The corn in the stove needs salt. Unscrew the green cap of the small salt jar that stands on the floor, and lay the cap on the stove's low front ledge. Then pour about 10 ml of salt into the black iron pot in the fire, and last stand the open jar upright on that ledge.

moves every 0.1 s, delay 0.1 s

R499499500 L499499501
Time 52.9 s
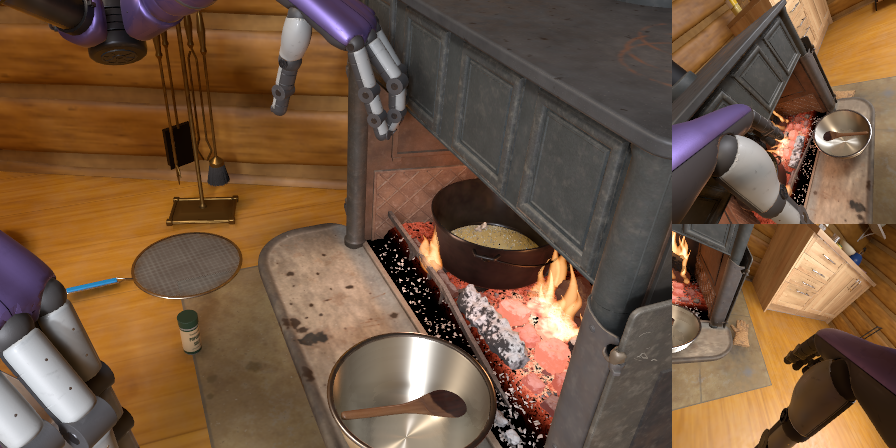C534 R432611338500600500590500456168t526482716i537682718m507683719r478684713l451681680e363531238 L497611496500600501410500544168t526518716i537318718m507317719r478316713l451319680e383599573

L499499500
Li502500500m501500500r500518502l500504502
Li503500500m502500500r501572488l503539511
Li504500500m503500500r503602448l510593492
Lm503500500r504582408l512603443
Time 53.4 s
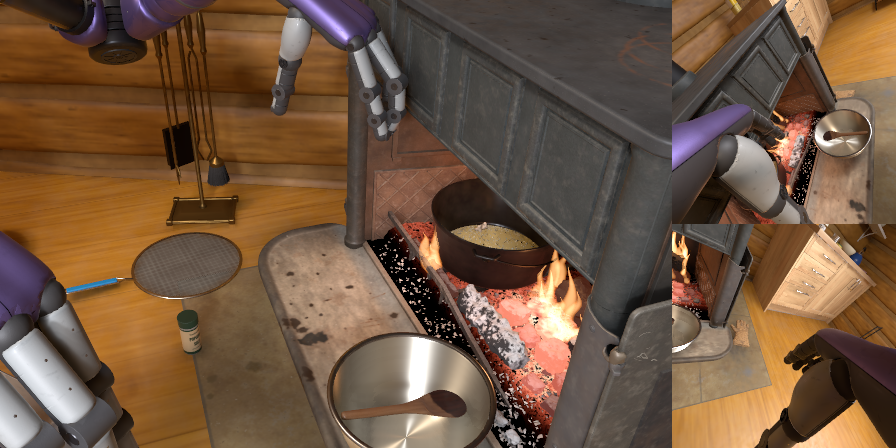C534 R432611338500600500590500456168t526482716i537682718m507683719r478684713l451681680e363531238 L497611496500600500410500544168t526518716i539318718m509317719r478373707l453349690e383599573

Lr504535428l508561421
Lr501506468l502514442
Ll500499480
Lr500500496l501500496
Lr500500496l501500497
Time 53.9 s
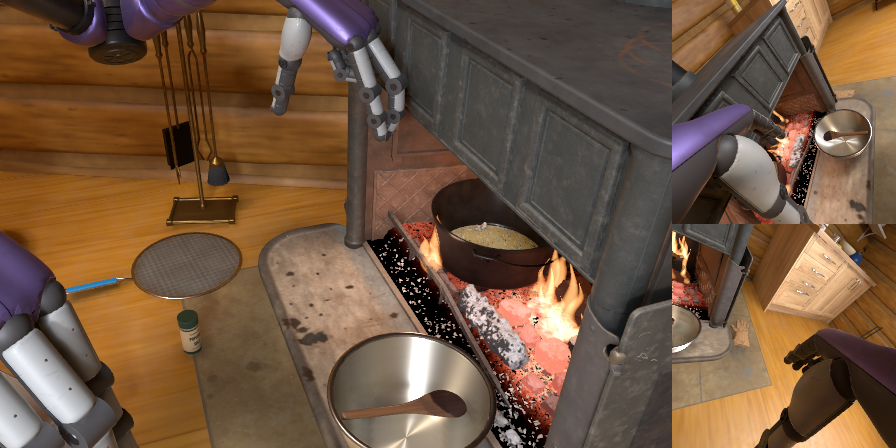C534 R432611338500600500590500456168t526482716i537682718m507683719r478684713l451681680e363531238 L497611496500600500410500544168t526519716i541318718m511317719r482431623l462433610e383599573

Ri501500500m501500500r500482502l500496502 Lr500500496
Ri503500500m502500500r501428488l503461511 Lr500500497l501499497
Ri504500500m503500500r503399448l510407492 Lr500499497l500499498
Rm503500500r504418408l513397443 Ll500499498
Rr504464428l508439421
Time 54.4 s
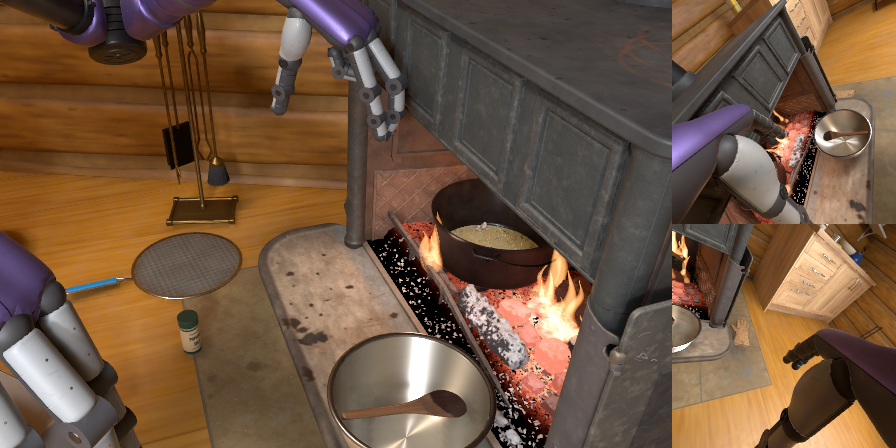C534 R432611338500600500590500456168t526481716i540682718m510683719r480587676l458602682e363531238 L497611496500600500410500544168t526519716i541318718m511317719r483431617l463432605e383599573

Rr501494468l502486441 Lr500499499
Rr500500495l500501479
Rt500501500i501498501m500499500r500501492l501502491 Lt500499500i500502500m500501500
R500501504501499499500t500509502i500488501m500491500r500501493 L497503499t500491502i500512501m500509500
R501503509503499498500t500514502i500486501m500488500l500501497 L495509496t500486502i500515501m500512500
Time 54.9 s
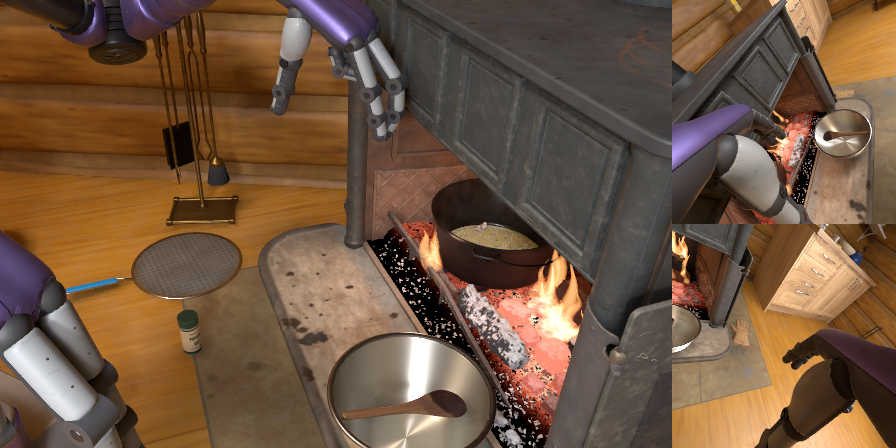C534 R432611338500600500590500456168t526482716i542681719m511682719r482570618l463568606e363531238 L497612496500600500410500544168t526518716i541320719m511318719r483430616l463432604e383599573

R503508516505498497500t500513501i500489500m500488500 L491518494500501500500t500487501i500513500m500512500
R505511523507497495500t500508500i500490499m500488500 L487526493500502500500t500492500i500511500m500512500
R506516528509496494500i500489500m500488500e497526499 L481533494499503499500i500512500m500512500
R508520534511495494500i500489500m500488500e496531499 L475539495499503500500i500512500m500512500
R508524536512495493500t500503498i500488500m500488500e494538499 L471542498500502500500t500497498i500512500m500512500
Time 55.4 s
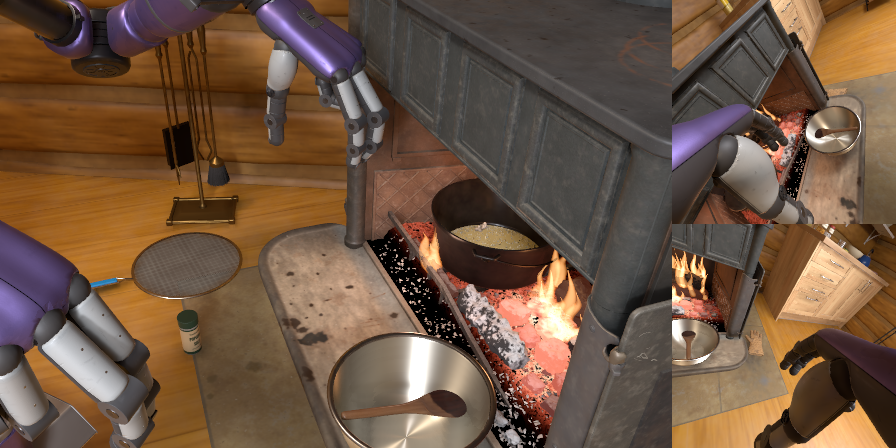C534 R436617350506599512592499461135t526498719i541658719m511661719r482570616l462568604e363539239 L490625492500600500412500547134t526502719i541344719m511339719r483430616l463432604e375605571

R509526536512495493500t500510500i500489500m500488500e493541499 L469542500500502500500t500490500i500512500m500512500
R508526536513495493500t500512500i500489500m500488500e490544499 L468541504500502501500t500488500i500512500m500512500
R508527535513495494500t500511500i500488500m500488500e488545499 L468540507500503501500t500489500i500512500m500512500
R508530533513495494500t500511500i500488500m500488500e487545500 L467540508t500489500i500512500m500512500
R508531533513495495500t500511500i500488500m500488500e486546501 L466540509500502501500t500489500i500511500m500512500
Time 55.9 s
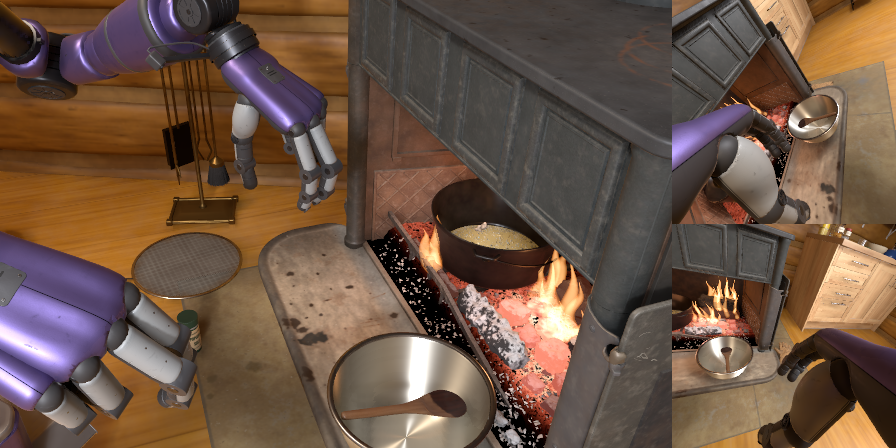C534 R442632371512594533596498471102t526512718i541639720m511641719r482570616l462568604e362557241 L473648494501600500414501551100t526488718i541364719m511359719r483430616l463432604e348616567

R509531532513496495500t500511500i500495500m500488500e485547503 L467539511500502501500t500489500i500505500m500512500
R509532531513496495500t500511500i500495500m500495500e484546505 L467539512500502502500t500489500i500503500m500505500
R508533530513496495500t500511500i500496500m500496500e483546506 L467539513500502502500t500489500m500503500
R508534529513497496500t500511500e483547509 L467539513t500489500
R507535528513497497500t500502500i500498500m500497500r500500499e482546512 L467538514500502501500t500498500i500502500m500503500
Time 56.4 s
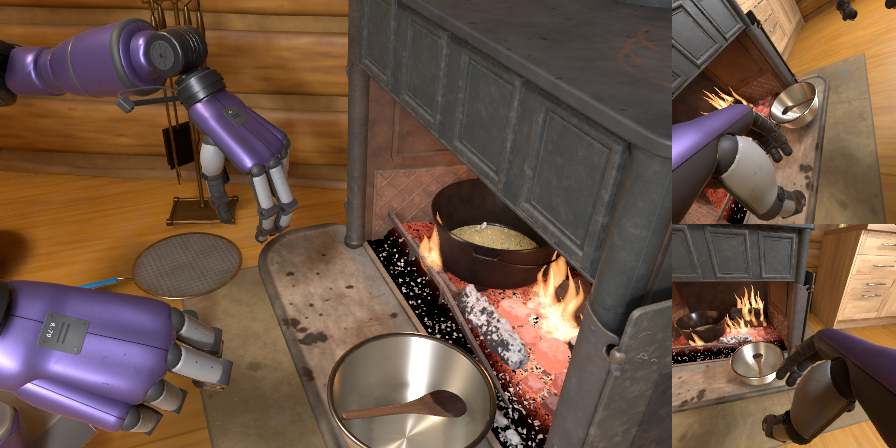C534 R447649390512584554598498481072t526530718i541627720m511628719r482570616l462568604e357577245 L455671500501600500416501554072t526470718i541373719m511372719r483430616l463432604e319618562

R507536528512497497500t500509499i500494499m500495499r500501496l501501497e482545515 L467538514t500491499i500506499m500506499r500499496l501499496
R508537527512498497500t500501500i500499500m501500500r500500499l501500500e483545518 L468539515501501501500t500498500i500501500m500501500r500500499l501500500
R508539527512498497500t500508499i500498499m500498499r500501498l501500499e483546521 L468540515501502501500t500490499i500502500m500502499r500500498l500500498
R508539525512498498500t499500500i500504500m500503500r500500502l500500502e483545524 L468539515t499500500i500496500m500497500r500500502l500500502
R507538525512498499500e484543528 L469539515500501500500t500501500
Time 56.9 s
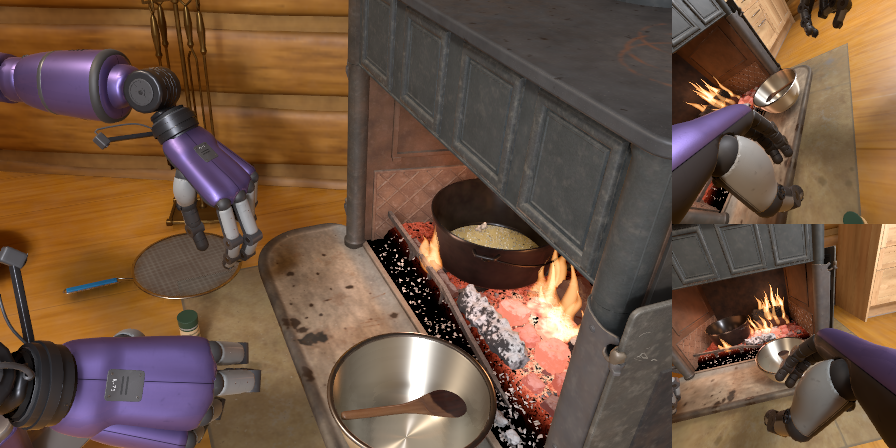C534 R451670407507570571600500491060t527538717i541624719m511624719r483570614l463568603e352596254 L438692508501600500418500557058t527460717i541376719m511376718r483430614l463431602e296613557

R507539524511499499500t500498501e484542531 L469539515500501501500
R507540524511499499500e485541536 L470540515500502501500
R506537521510500499500e487537537 L473537514
R506532518508501500500e489532535 L478532512500501500500
R504526514506501500500 L482525509
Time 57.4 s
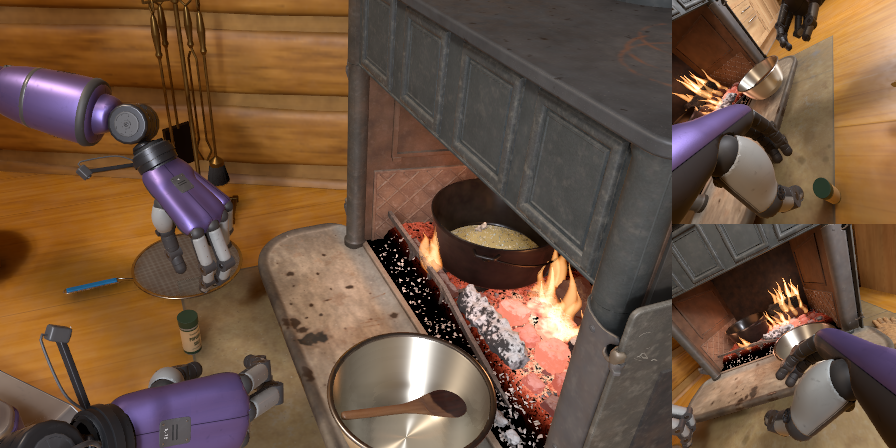C534 R455689421499552585600502499064t526537718i541627719m511627719r483570616l462569604e349611269 L422714515501600499420501560064t526463717i541373719m511373719r483429615l463431604e284607554

R503521511504502500500 L486520507
R503514507502503500500 L490514505501501501500
R502509505501502500500 L493509503
R501505503 L496505502
L498501501500500500500
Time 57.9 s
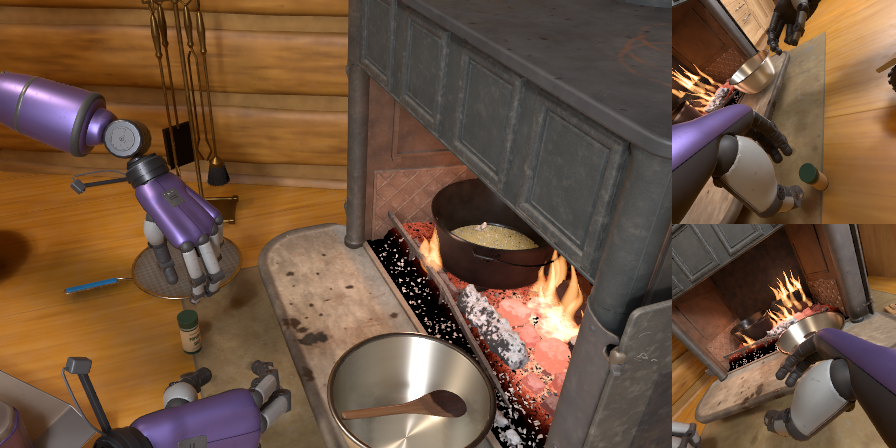C534 R457698426498545589600503501064t526537718i541627719m511627719r483570616l462569604e348618280 L416723518500600500421500561064t526463717i541373719m511373719r483429615l463431604e281606554

hold
hold
Lt500499500
L499500494t500498500
L499503488t500494499i500501500m500502500r500500497l501500498
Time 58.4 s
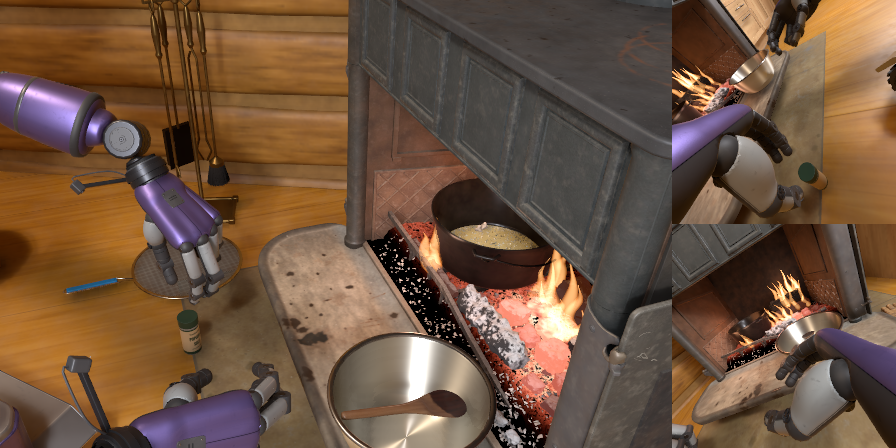C534 R457699426499546589600503500064t526537718i541627719m511627719r483570616l462569604e346620281 L416723518500600500421500561064t526463717i541373719m511373719r483429615l463431604e281606554

L499513489t500499500i500499500m500500501r500501500l501500500
L500522493t500496500i500502500m500502500r500500498l500500498e508517489
L500528496t500501500i500499500m501500500r500500501l500500501
L500528499t500497500i500502500m500502499r500499499l500500499
L499523500t499504500m500499500r500500502l501500502
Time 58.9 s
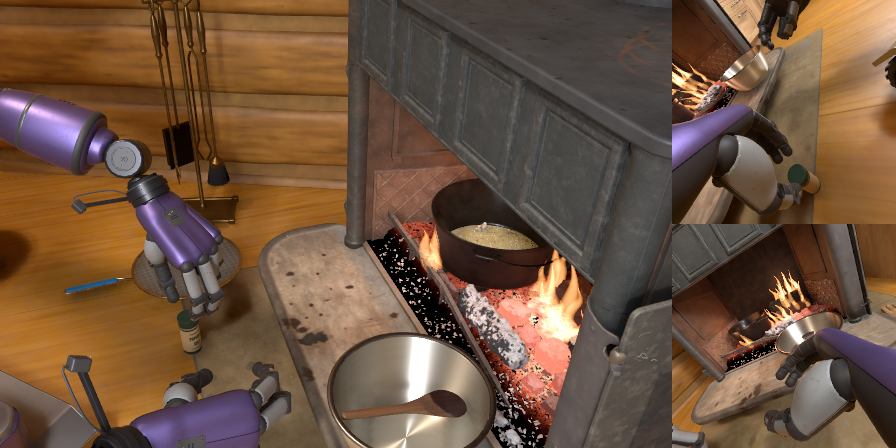C534 R457699426499546589600503499064t526537718i541627719m511627719r483570616l462569604e346620281 L416734514499600500421499561059t527459717i541373719m511375719r483430614l463431603e283611550

L499517500m500499500
L500511500
L500508500
hold
hold
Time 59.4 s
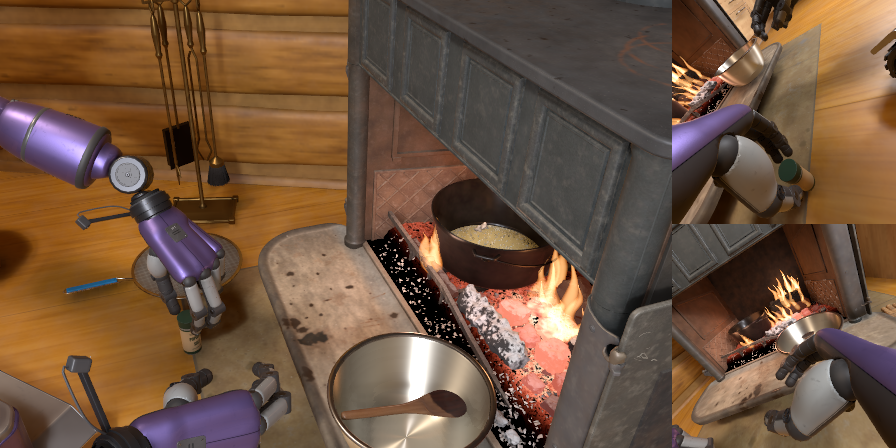C534 R457699426499546589600503500064t526537718i541627719m511627719r483570616l462569604e346620281 L416742514500600500421500561062t526462717i541375719m511374719r483430616l463431605e286614549

hold
Lt500497500i500503500m500503500
Lt500489500i500510500m500511500
Li500510500m500511500
Lt500490500i500511500m500511500
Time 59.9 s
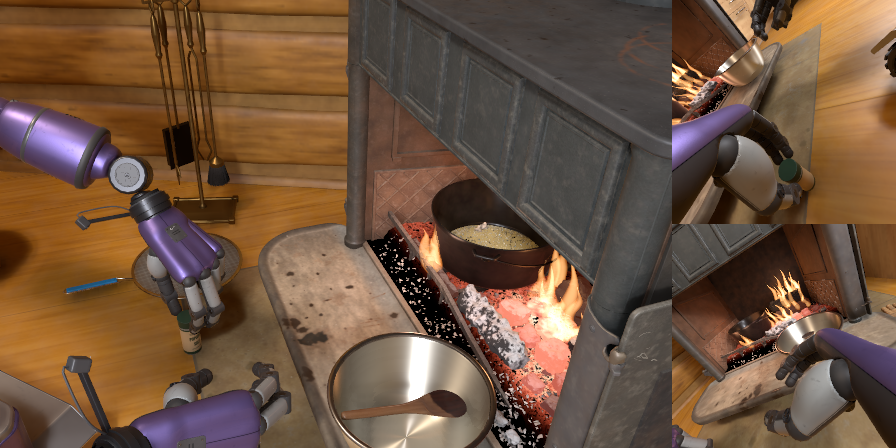C534 R457699426499546589600503500064t526537718i541627719m511627719r483570616l462569604e346620281 L416742514500600500421500561048t526455717i541382719m511381719r483430616l463431605e286614548

Lt500491500i500509500m500504500
Lt500504500i500498500m500504500
Lt501493498i499503499m500503499r500500498l500500498
Lt502482495i499508497m499508497r500500495l500500495
Lt502476494i499511497m499508496r500500495l501499495
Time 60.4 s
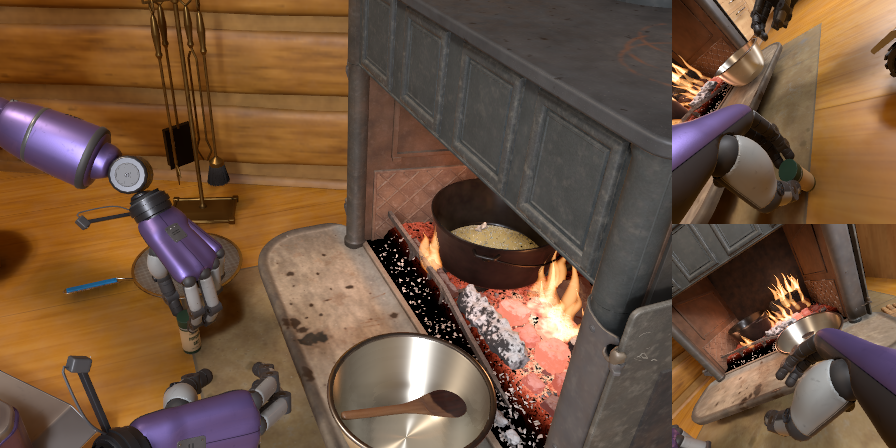C534 R457699426499546589600503500064t526537718i541627719m511627719r483570616l462569604e346620281 L416742514500600500421500561038t526451717i541386719m511388719r483430615l463431603e286614548

Lt501483496i499509498m500507497r500500495l501499496
Lt501482496i499510498m500508498r500500495l501499496
Lr499499495l501499496
Lr499499495l501499496
Lm500508497r500499495l500499496
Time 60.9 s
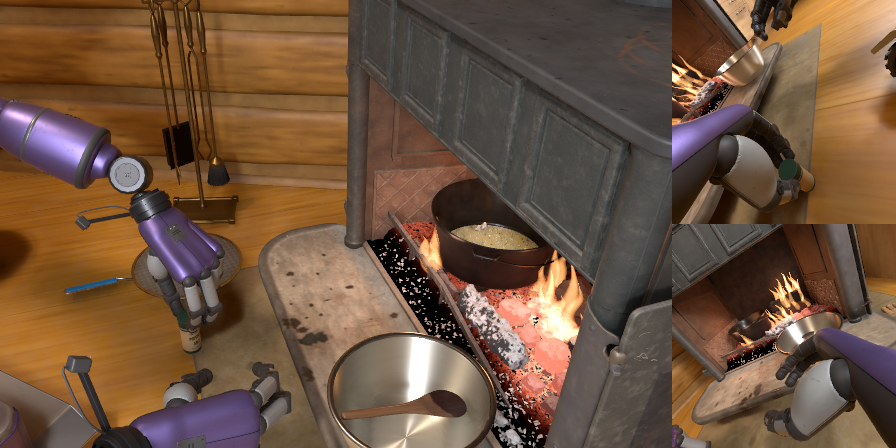C534 R457699426499546589600503500064t526537718i541627719m511627719r483570616l462569604e346620281 L416742514500600500421500561036t526450717i542387719m511389719r483429606l463429596e286614548

L499494500r500499495l500499496
L499486500e498500499
L501475500t502480495i498511497m499509496r499498497l500499497e496497500
L501467498t502477494i498512497m499511496l500498498e497494504
L505459494498504500500t503474493i498514496m499512495r499498498e505490515
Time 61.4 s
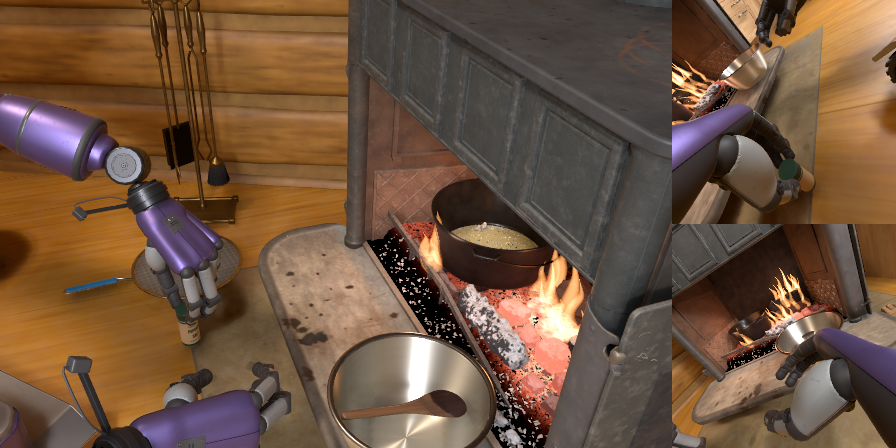C534 R457699426499546589600503500064t526537718i541627719m511627719r483570616l462569604e346620281 L416734514501600500421500561036t526450717i542387719m511389719r483428600l462428590e283613549

L509454488496508501500r499497498e517487526
L514456482495513501500e531488533
L517462478493516501500e543492535
L518471475492518501500e549498531
L520475474491518500500
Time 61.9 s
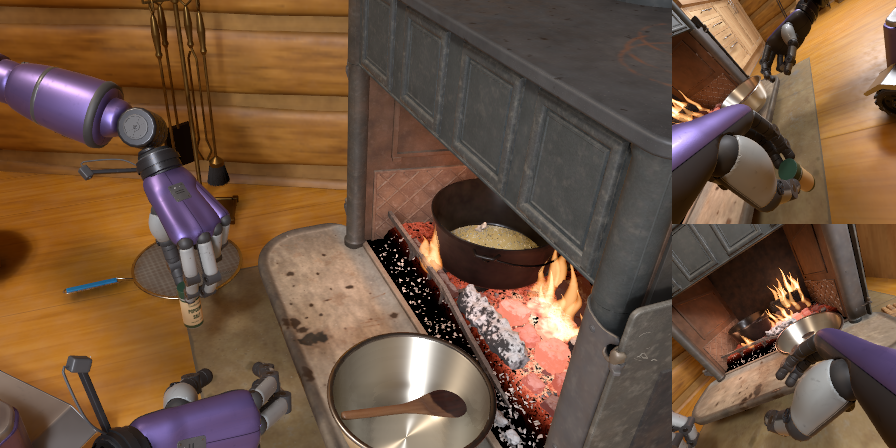C534 R457699426499546589600503500064t526537718i541627719m511627719r483570616l462569604e346619281 L423712504500600493435506576035t526450717i542387719m511389719r482425598l461426589e290605561

L521478473491517500500
L522481471491517499500
L523484470492517498500
L524485470492516498500
L524486468491516497500
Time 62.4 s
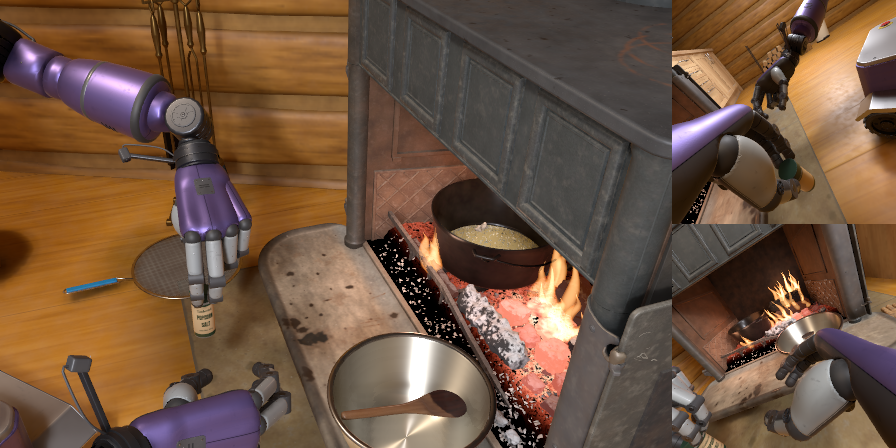C534 R457699426499546589600503499064t526537718i541627719m511627719r483570616l462569604e346620281 L434701488498598479464519591035t526450717i542387719m511389719r482425598l461426589e315607570

L525487467491516496500
L526488466492516495500
L527489465492515495500
L525490467492513496500
L523491470494511496500
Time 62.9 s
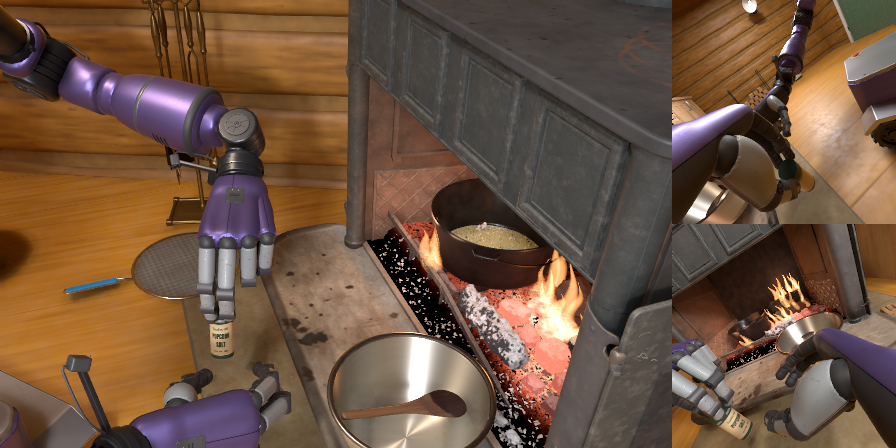C534 R457699426499547589600503499064t526537718i541627719m511627719r483570616l462569604e346620281 L448695468497594465496535594035t526450717i542387719m511389719r482425598l461426589e343616567

L518492476495508496500
L514493481496505496500
L510495487497503497500
L506496491498502498500
L503497496
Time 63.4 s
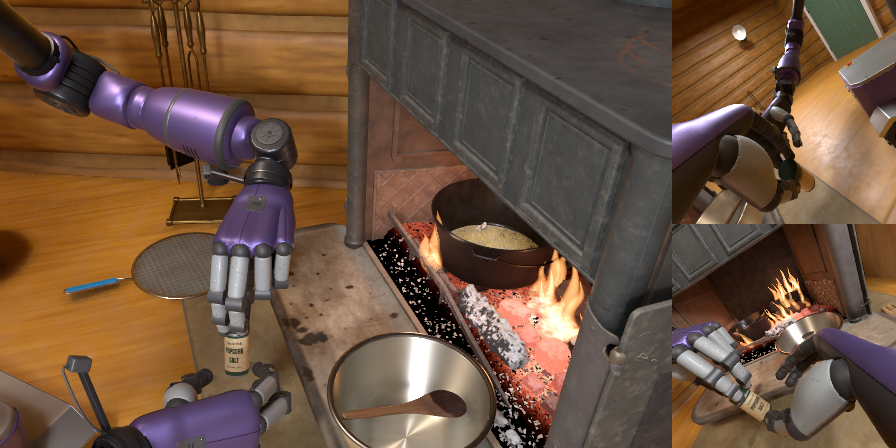C534 R457699426499546589600503499064t526537718i541627719m511627719r483570616l462569604e346620281 L456692457496591459511541591035t526450717i542387719m511389719r482425598l461426589e360622560

hold
L499499500499499499500
hold
hold
hold
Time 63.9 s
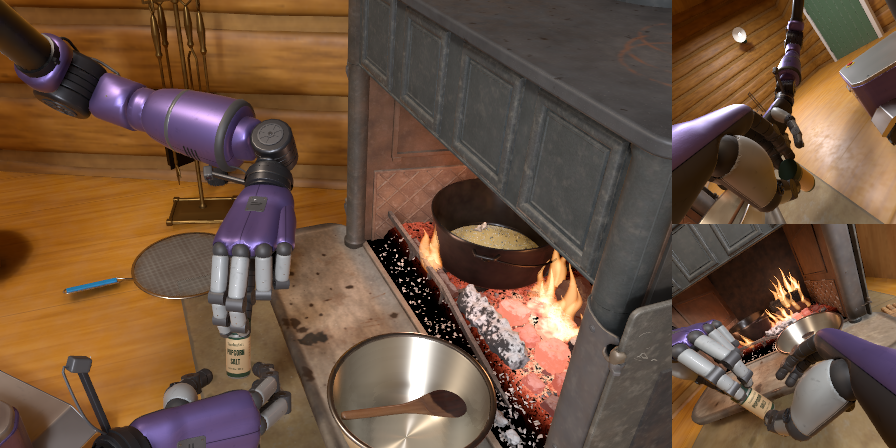C534 R457699426499546589600503500064t526537718i541627719m511627719r483570616l462569604e346620281 L457692456497591458512542590035t526450717i542387719m511389719r482425598l461426589e361622559

hold
hold
hold
R499502506t500503499i500501500 L500499501
R499505512t500507499i500499500m500499500r500500498l501500499
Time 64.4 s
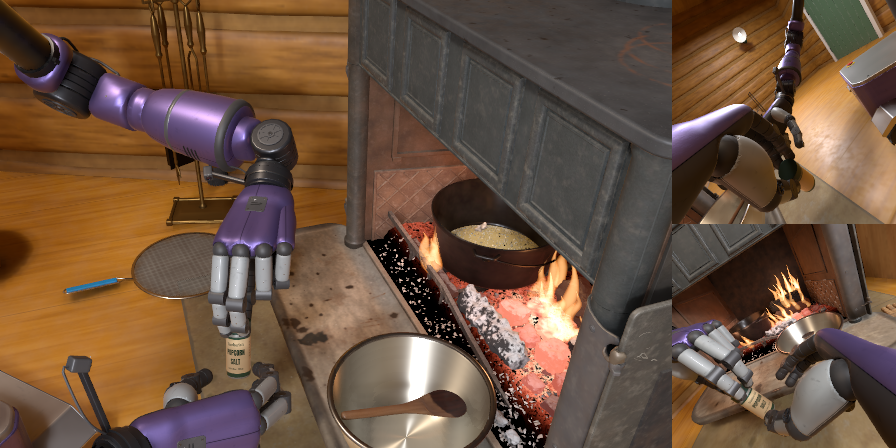C534 R457699426499546589600503500064t526537718i541627719m511627719r483570616l462569604e346620281 L457692456497591458511542590035t526450717i542387719m511389719r482425598l461426589e360622559

R499509520t500502500i500498501m500498501r500500499l501500500
R499511523t500502500i500499500m500499500l501500500
R498512526t500507499i500497499m500496499r500501496l500501496
R499512525t500499500i500498500m500499500r500500501l500500501
R499510521l500499502
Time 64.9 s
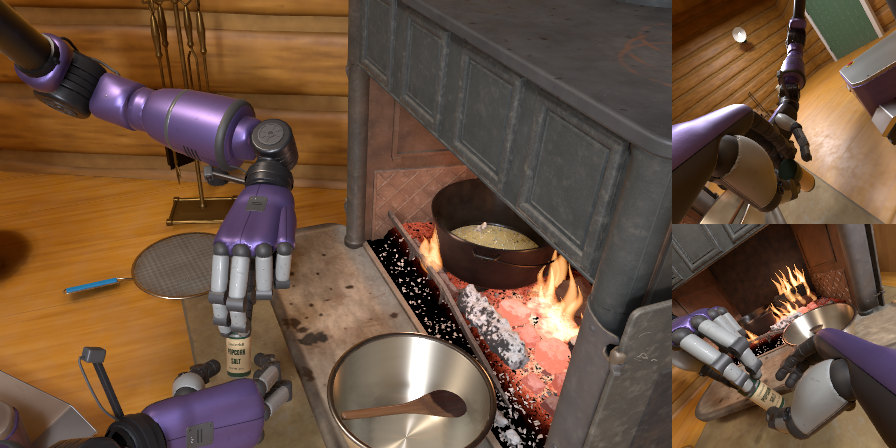C534 R456705438498545589600503501054t526545717i541625719m511624718r483571613l463569602e347623292 L457692456497591458512542590035t526450717i542387719m511389719r482425598l461426589e361622559

R499508516
R499505511499502500500
R499502507t500499500
R498501504
R499500501
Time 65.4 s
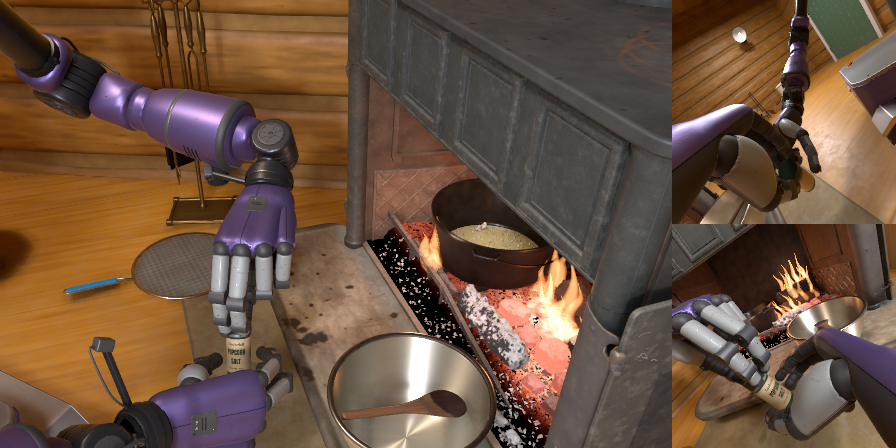C534 R456708445499546589600503500058t526540717i541624720m511624719r483570616l462568605e346625302 L457692456497591458512542590035t526450717i542387719m511389719r482425598l461426589e361622559

hold
Rt500504500i500496500m500496500
Rt500512500i500488500m500488500
Ri500488500m500488500
Rt500511500i500487500m500488500
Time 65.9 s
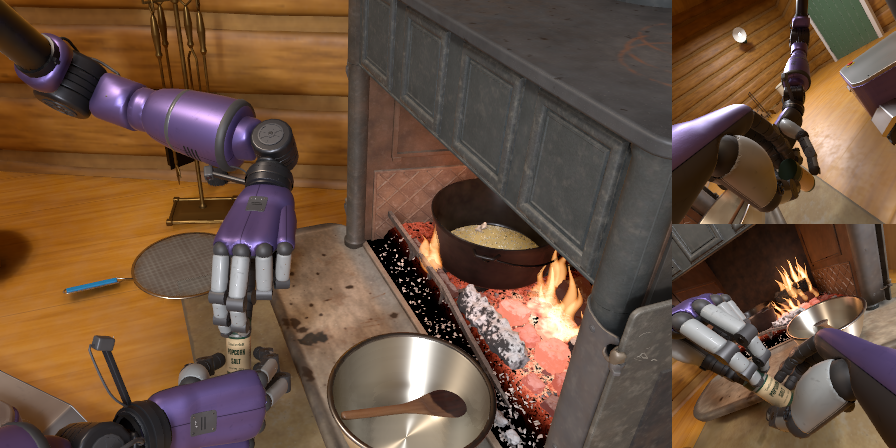C534 R456708445499546589600503499043t526547718i541616720m511616719r483570616l462568605e346626302 L457692456497591458512542590035t526450717i542387719m511389719r482425598l461426589e361622559

Rt500498500i500494500m500500499
Rt501510497i500494498m500494497r500500498l501501498
Rt502523494i499489496m499488496r500500495l501501495
Rt503532491i498484495m499484495r500500495
Rr500500495l501501496
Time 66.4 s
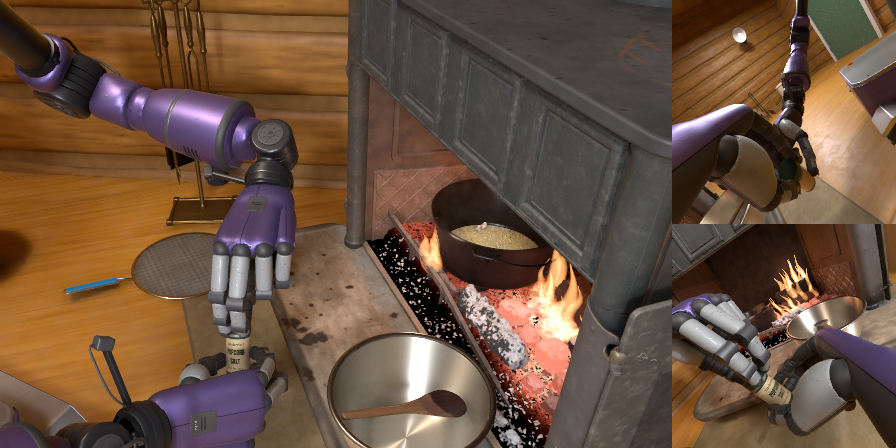C534 R456708445499546589600503499036t526549718i542610720m511611719r483570612l463569601e346626302 L457692456497591458512542590035t526450717i542387719m511389719r482425598l461426589e361622559

Rr500500495l501501496 Lt502475493i497515496m500511496
Rr500501495l501501496
Rr500501495l501501496
Rr499501495l500501496
Rr499501495l500501496
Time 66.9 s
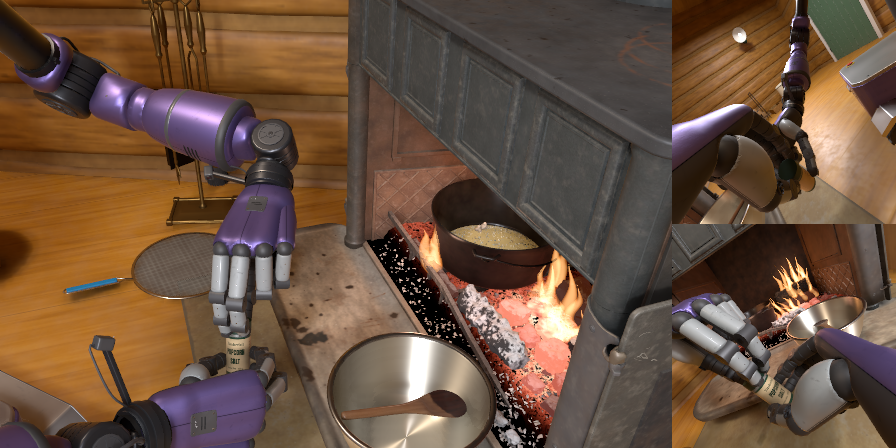C534 R456708445499546589600503499035t527549718i542610720m511611719r483571605l463571594e346626302 L457692456497591458512542590035t526450717i541387719m511389719r482425598l461426589e361622559

Rr499501496l500501496
hold
R498498500r500502498l500501498
hold
Rr500503498l500501499
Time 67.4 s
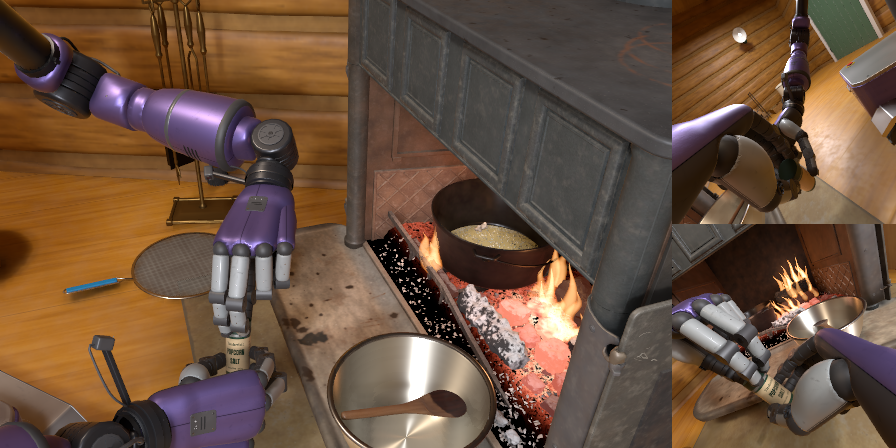C534 R456708445499546589600503499035t527549718i542610720m511611719r483572599l462573590e346626302 L457692456497591458512542590035t526450717i541387719m511389719r482425598l461426589e361622559

R499498501
hold
L500499500500499500500
L499500500500495502500
L499500500501491504500
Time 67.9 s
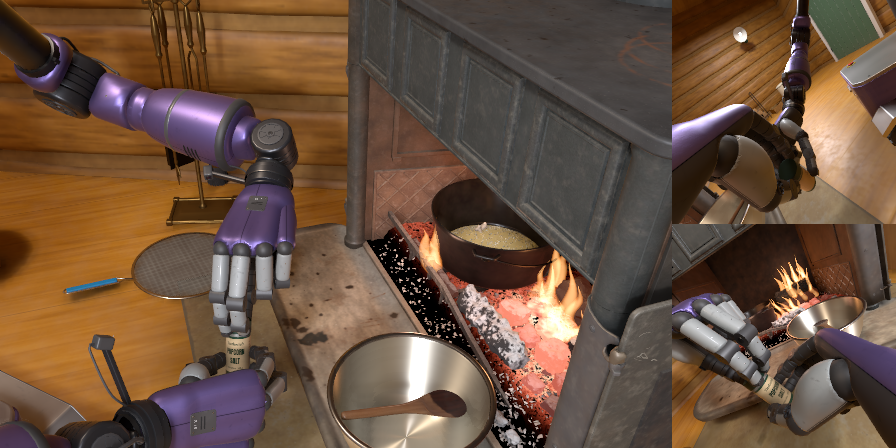C534 R456708445499546589600503499035t527549718i542610720m511611719r483574598l461573589e346626302 L457691456497591458510542590035t526450717i541387719m511389719r482425598l461426589e360622559

L500500500501488505500
L500499500500486505500
L499500500500485506500t506475493
L499500500500485506500
L500500500500485506500t510475494i497513496m499514495
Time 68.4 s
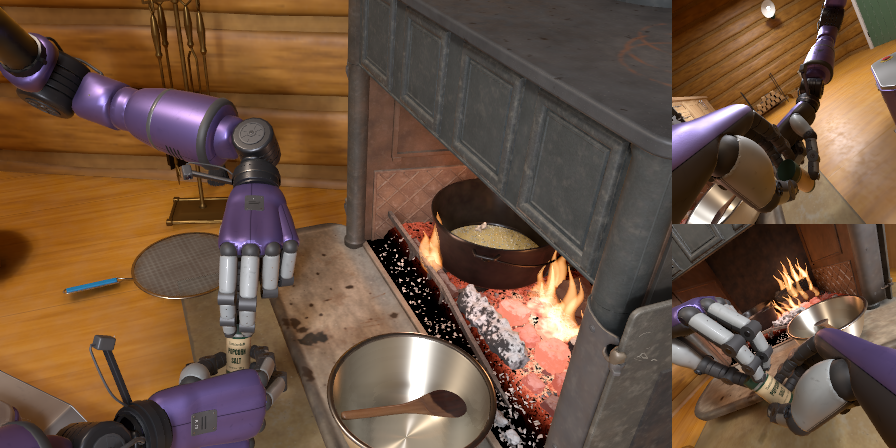C534 R456708445498546589600504500035t527551717i542611720m511612720r483574598l461573589e346625302 L457691456496591459484540590035t520449717i542388719m511387719r482425598l461426589e352623560

L500500500500485505500
L500500501500490503500t514475494
hold
Lt516474493
hold
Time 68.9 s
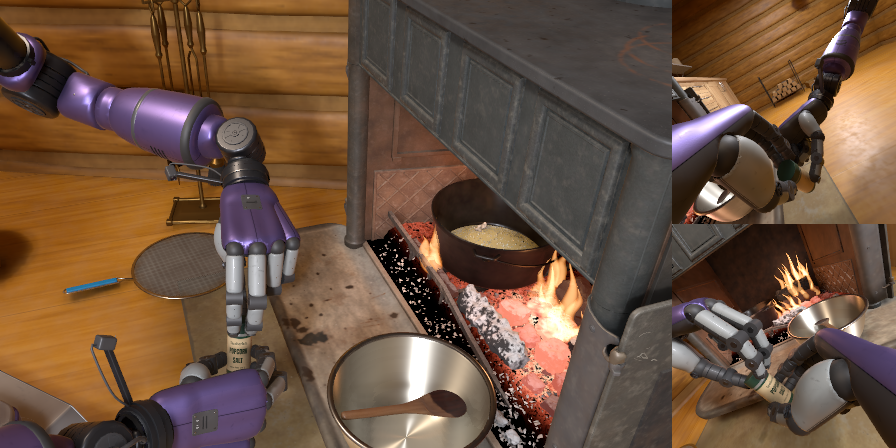C534 R456708445497546589600504501035t527552717i542613721m511613721r483574598l461573589e348624302 L457691456497591458468539587035t519449717i541389719m511387719r482425598l461426589e344623560

hold
hold
L500500500501492504500t516474493i497513496m499514494
L500500500501487506500
L499500500500489504500t517474493
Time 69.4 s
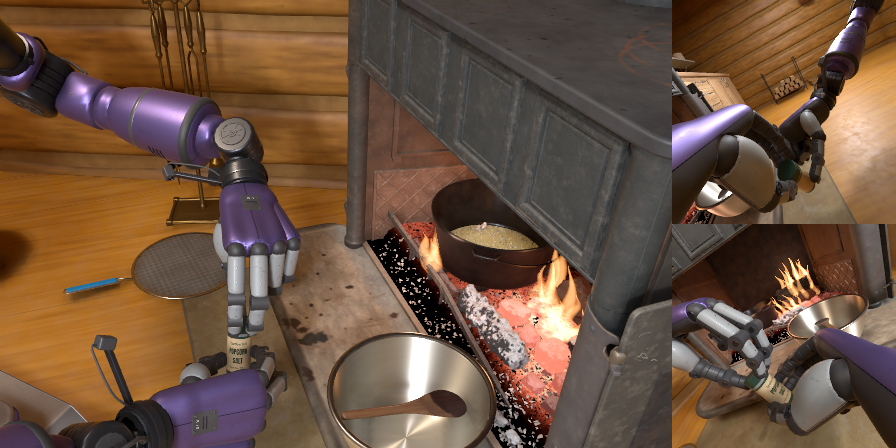C534 R456708445497546589600504501035t527552717i542613721m511613721r483574598l461573589e348624302 L457691456496591459462537585035t521450717i541389719m511388719r482425598l461426589e343622561

R499499500
hold
hold
hold
hold
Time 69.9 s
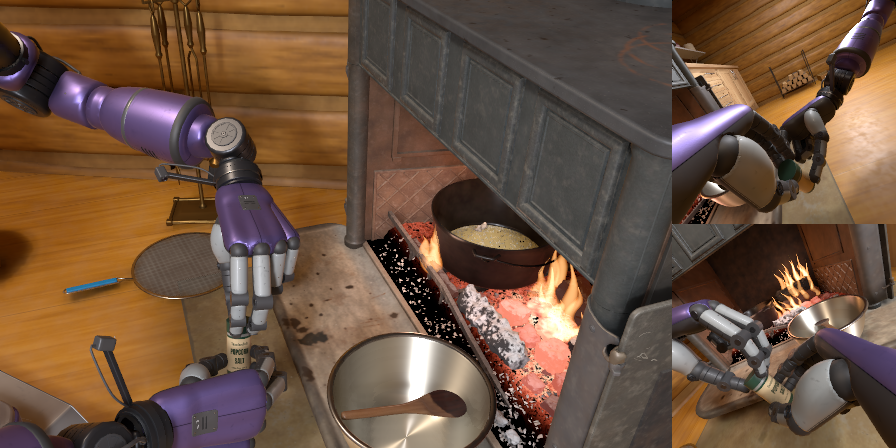C534 R456708445497546589600504501034t526553716i542613721m511613721r483574598l461573589e348624301 L457692456496591459457536583035t523450717i541389719m511388719r482425598l461426589e340622561

L500499499500492503500
L500499499500487505500t515473493
L500499500499490503500
L500499500499495501500
L499499499
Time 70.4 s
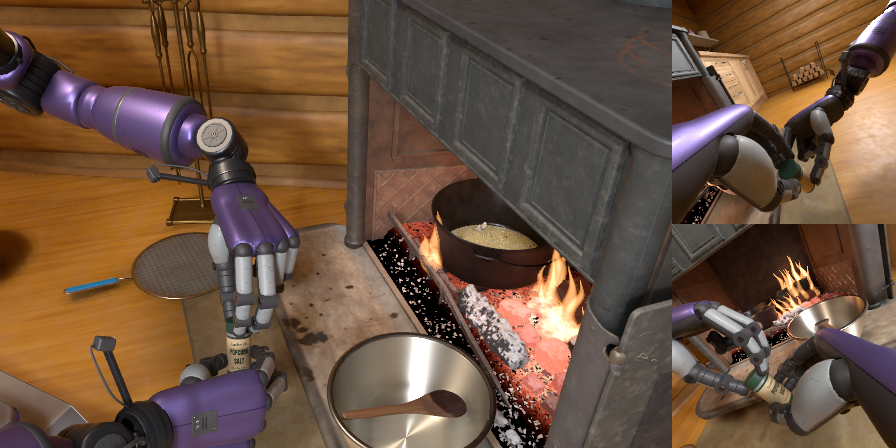C534 R456708445498546589600504501034t525552717i542612720m511613721r483574598l461573589e348624301 L457692456497591459446533577035t530451718i541387719m510391718r482425598l461426589e336622561

Lt503473492i498516495m500507497
hold
Lt500473492
hold
Lt499473492
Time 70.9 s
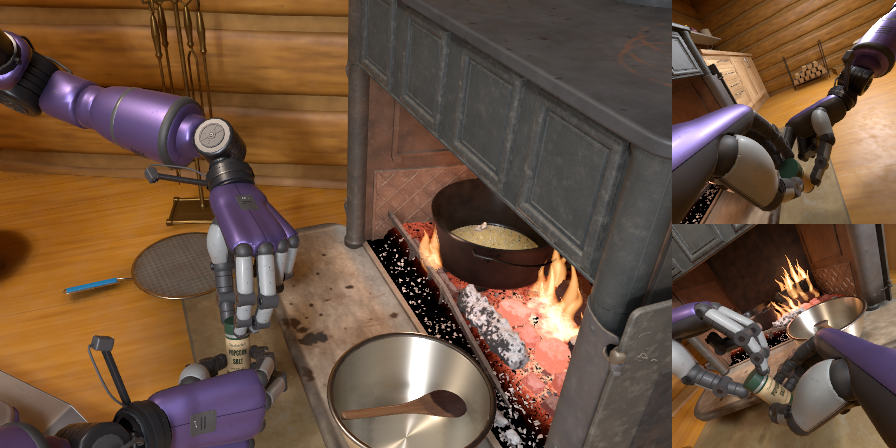C534 R456708445499546589600503500034t524551717i542611720m511612720r483574598l461573589e346626302 L457692456497591459445533577035t533450717i541387719m511392717r482425598l461426589e335622561

hold
Lt499474492
hold
hold
Lt499474493m500508498
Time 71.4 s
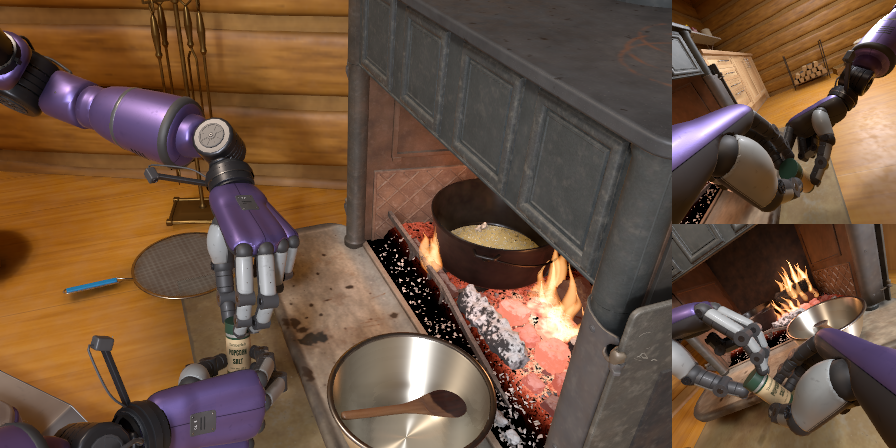C534 R456708445499546589600503499034t525551717i542611720m511612720r483574598l461573589e345626302 L457692456497591459444533576035t531450717i541387719m511391718r482425598l461426589e335622561

hold
hold
hold
Lt499474493
hold
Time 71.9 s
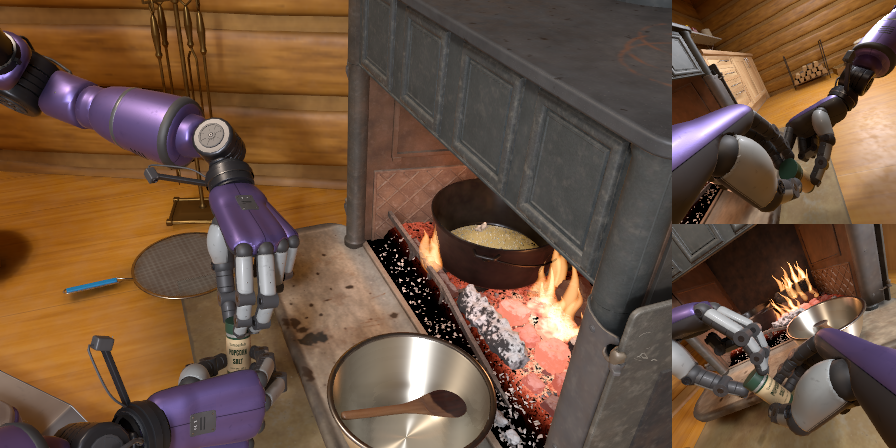C534 R456708445499546589600503499034t525551717i542611720m511612720r483574598l461573589e345626302 L457692456497591459444533576035t530450717i541387719m511391718r482425598l461426589e335622561

hold
L499499499500493503500
L499499499500484507500
L499499499500479509500
L499499500501476510500e478511484
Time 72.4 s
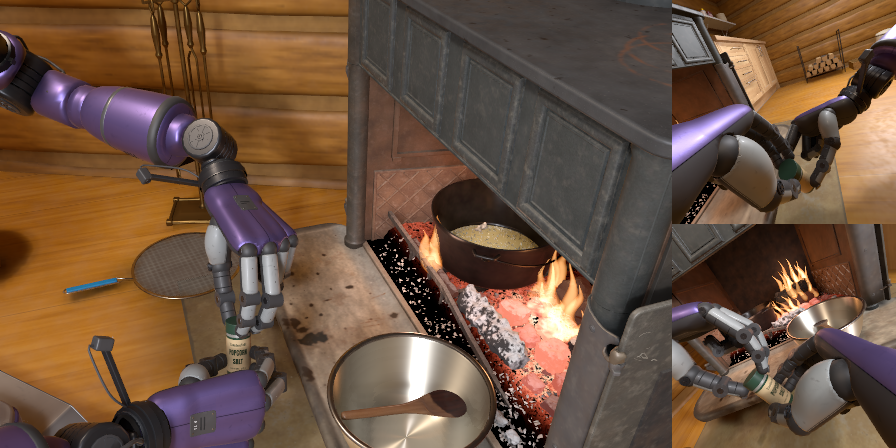C534 R456708445499546589600503499034t525551717i542611720m511612720r483574598l461573589e345626302 L457692456496591459430527567035t527450717i541388719m511390719r482425598l461426589e332622561

L499499499501474510500
L499499498501474511500i498514496m500509496
L499499498501474511500e474536444
L500499499502473511500
L500499498502473512500
